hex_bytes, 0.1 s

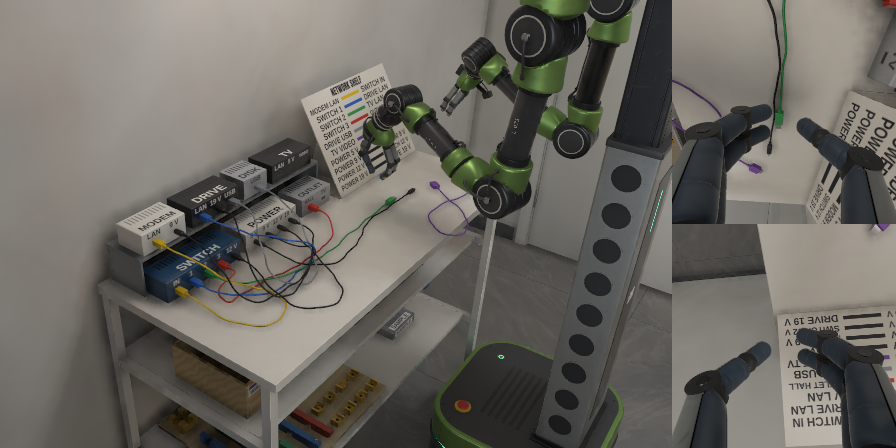R 374 794 2034, -36 90 26, -58 0 -82, 25, tips 0 -21 146, 12 20 146, -12 21 147. L 141 855 1712, 6 100 8, -81 0 58, 24, tips 0 21 145, 12 -20 146, -12 -20 146. Base. Camera 1764, 2 51 86, 100 -3 0

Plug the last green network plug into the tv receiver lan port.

800800800800800800CD7800800800800800800800800800800800800800800800CE080080080080080080080080080080272E800
